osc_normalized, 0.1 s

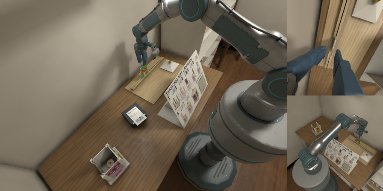R 730 -30 162, 0 0 -100, -100 -6 0, 26. Base. Camera 178 533 823, 44 -40 -80, -76 -65 -9

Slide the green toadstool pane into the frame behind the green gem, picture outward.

[0.004, 0.001, -0.048, 0.000, 0.000, 0.000, 0.42, 0.000, 0.000, 0.000]
